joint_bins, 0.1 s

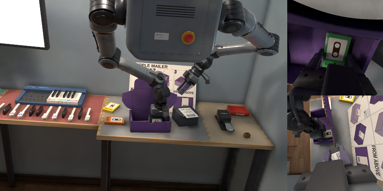R joints 46 58 -76 105 -52 -1 34, 391 -182 196, 0 53 -85, 100 1 0, 29. L joints 42 0 -99 67 -54 -47 146, 317 -58 18, 14 0 -99, 1 -100 0, 75. Torso joints 687. Base. Camera -1094 212 835, 90 -11 -41, -9 -99 8

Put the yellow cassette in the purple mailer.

128 128 128 128 128 128 128 80 129 129 131 132 123 126 131 225 128 128 128 128
